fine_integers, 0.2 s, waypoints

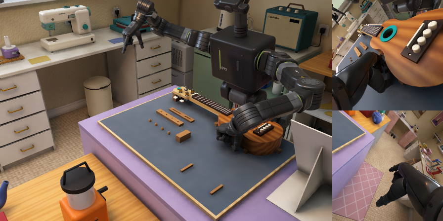R 424 -385 179, 0 0 -100, 100 0 0, 72, tips 15 -12 123, 15 106 124, 6 44 74, -10 40 66, -22 39 59. L 508 350 12, 0 1 -100, 42 91 1, 2, tips 18 -34 106, 18 -58 108, 6 -43 70, -10 -40 62, -21 -39 55. Base. Camera 1245 870 686, -55 -66 -51, -77 64 -1
42406,-38540,17862,-22154,-22262,-17,7169,1549,-1196,12306,1518,10579,12365,647,4367,7392,-995,3997,6575,-2151,3944,5926,50831,34967,1174,-6803,-30605,-113,213,1764,-3368,10592,1830,-5820,10783,620,-4342,6961,-958,-4019,6152,-2059,-3942,5516,0,0,0

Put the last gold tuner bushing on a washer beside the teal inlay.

42434,-38561,17847,-22154,-22262,-23,7179,1549,-1214,12348,1538,10576,12403,647,4382,7345,-999,3988,6573,-2124,3941,5865,50803,34973,3109,-6804,-30610,-112,110,1770,-3910,10366,1934,-5209,10464,619,-4340,6718,-962,-4024,5908,-2068,-3961,5365,-6,-38,2
